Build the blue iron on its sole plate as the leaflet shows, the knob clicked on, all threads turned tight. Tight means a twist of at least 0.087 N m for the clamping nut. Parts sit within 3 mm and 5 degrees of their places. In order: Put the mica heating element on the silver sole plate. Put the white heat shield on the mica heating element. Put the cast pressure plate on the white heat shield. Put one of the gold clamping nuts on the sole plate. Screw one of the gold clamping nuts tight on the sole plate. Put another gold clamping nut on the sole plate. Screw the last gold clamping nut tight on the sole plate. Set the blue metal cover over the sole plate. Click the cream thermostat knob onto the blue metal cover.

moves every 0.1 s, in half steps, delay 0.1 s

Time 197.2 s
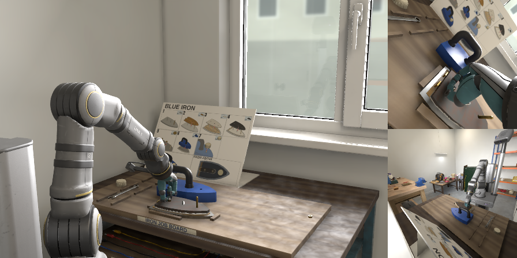C511 R479615553498600499555501584000t517534590i517540591m506537553e440529467

R513498495500604496500e455510544
R513498495500584494500
R513498495500554494500
hold
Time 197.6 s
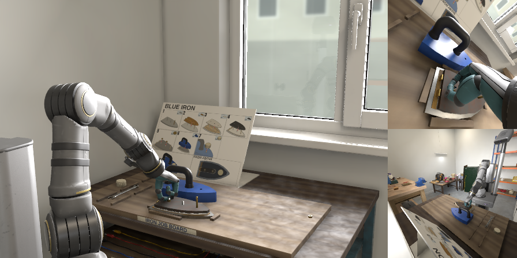C511 R479615553499600501587501550000t516534590i516540591m506537553e435530473

hold
hold
hold
R503498499500500500500
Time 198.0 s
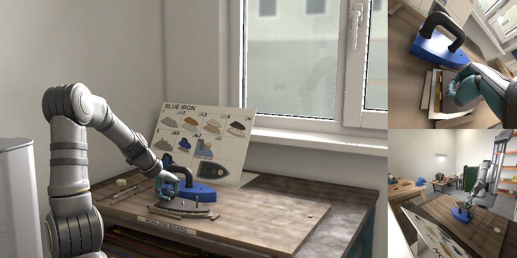C511 R479615553499600501590500544000t516534590i516540591m506537553e434531473

hold
hold
hold
R500500500500500500500
Rt500512493i502490492
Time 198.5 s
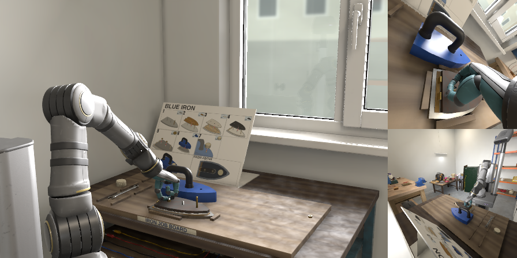C511 R479615553498600502590501543000t516535590i516541591m506537553e434531473

Rt500511493i502491492m500500501
hold
Rt501511492i503491491
Rt500508493i502494493m500500502
Rt499498497i500503498m500499504
R503498499t498488501i499514501m499499507
Rt498485503i498516502m499500504
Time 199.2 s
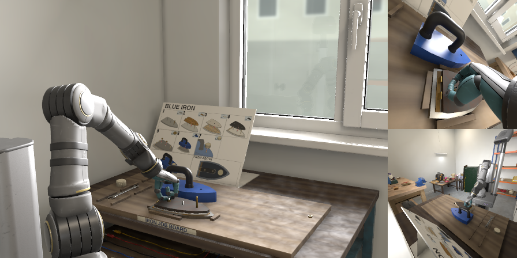C511 R479615553499600502590500543000t516534588i516544590m506537556e434531474

Rt499489502m500501503
Ri499505500m500500503
Rt500500499i500501500
Rt500501500i500499500
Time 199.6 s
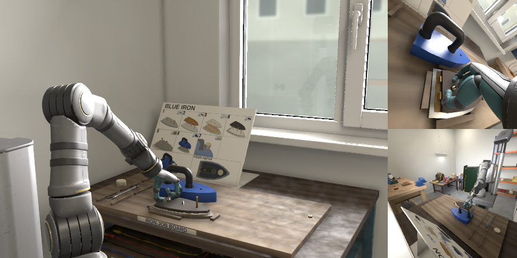C511 R479615553499600502590500544013t515521590i514558592m505537561e434531473

R502500501i500498500
Rt500501500i500497500
Rt500501500i500497500
Rt500501500i500497500
Rt500501500
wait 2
Ri500501500
Ri500502500
hold
R502500501496500498500
R502500501495500496500
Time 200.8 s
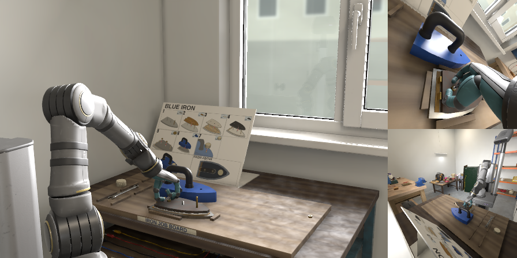C511 R479615553499600502590500544009t514524590i515555591m505536562e434531474

hold
Rt500501500i500499500
hold
hold
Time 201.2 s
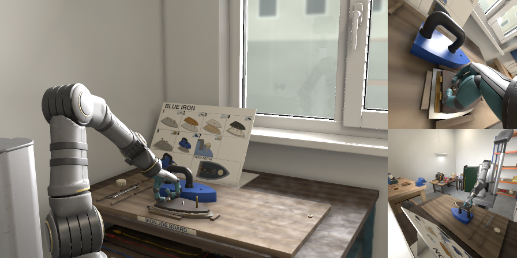C511 R479615553501600500590499544008t514524590i515554591m505536562e434531474

R505500498
R515500491
R522498483499494502500
R521498485499466502500
R513500490499432502500
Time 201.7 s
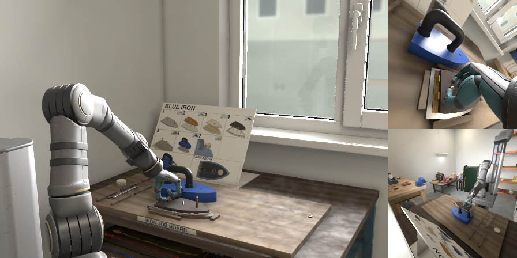C511 R481615552500600500589500545008t515525590i515554591m505536562e435530473

R506500496499410502500
R503500499502410501500
R502498501503418499500
R504498502503424499500i500501501
